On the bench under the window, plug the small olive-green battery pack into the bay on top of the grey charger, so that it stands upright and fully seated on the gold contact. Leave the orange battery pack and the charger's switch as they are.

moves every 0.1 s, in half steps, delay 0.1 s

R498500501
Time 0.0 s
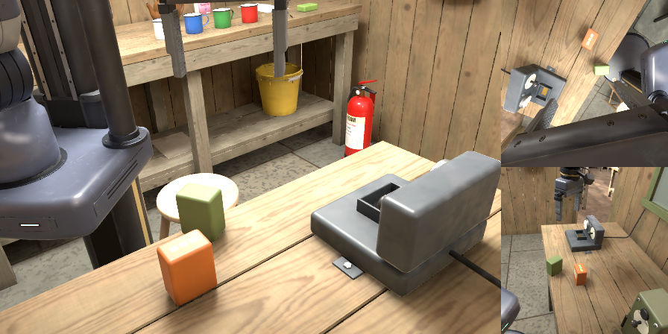C530 R489532372499600500402499518110e415454406

R489510504500502500500
R475528509500504500500
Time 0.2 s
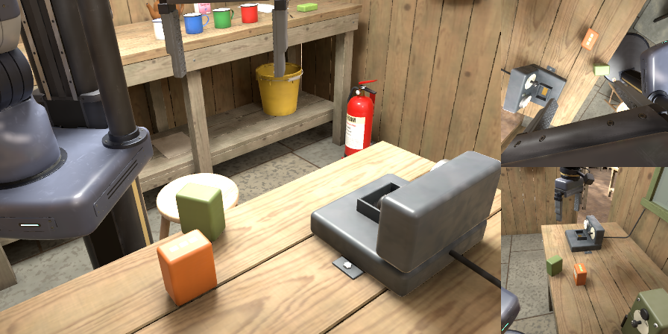C530 R489532372499600500402499518110e415454406

R462552514500508500500
R455572518500514500500
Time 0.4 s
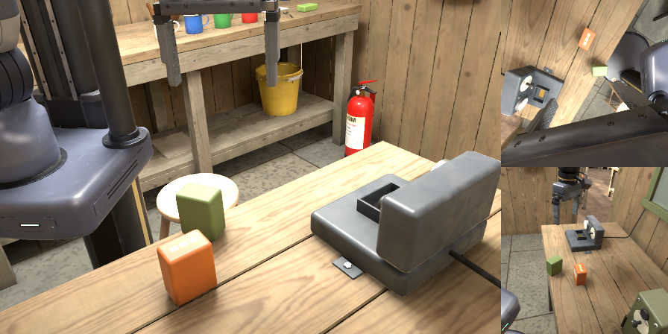C530 R486536373499600500402499520110e413454406

R453588518500520500500
R456594516501520497500
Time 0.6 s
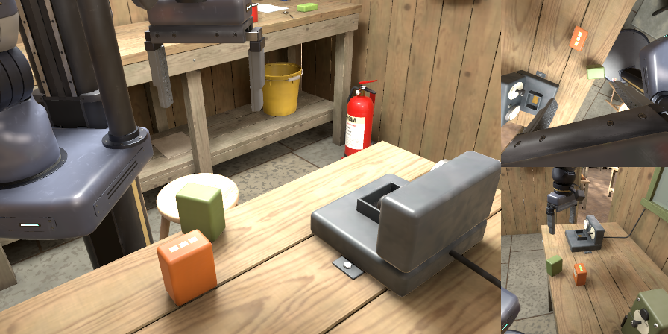C530 R482545375499600500403499526110e412453407

R462598514501520497500
R470596512500520500500
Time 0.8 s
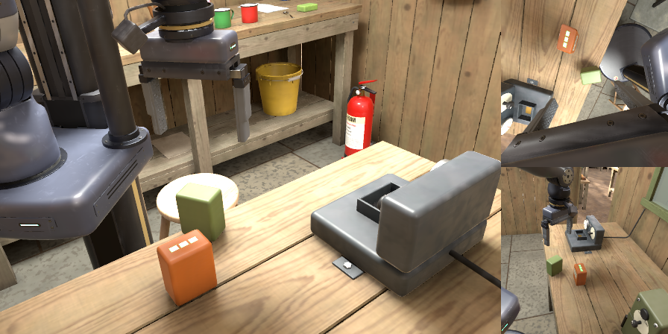C530 R477556377500600500406500533110e411453407

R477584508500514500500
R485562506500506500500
